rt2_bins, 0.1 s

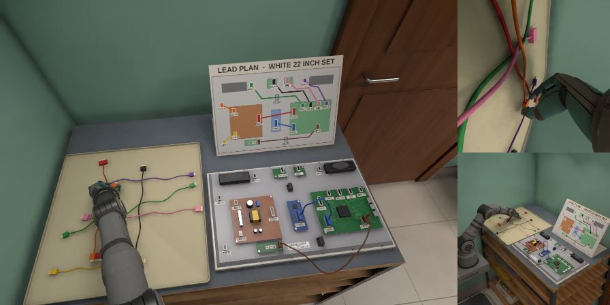R 659 201 860, 70 -23 -68, 32 95 2, 12, tips 13 22 105, 13 56 106, 5 36 62. Base. Camera 208 -112 1601, 58 -7 -81, -12 -99 0

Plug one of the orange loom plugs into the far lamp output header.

0 128 128 128 128 128 128 218 128 128 128 128 128 128 128 128 128 128 128 128
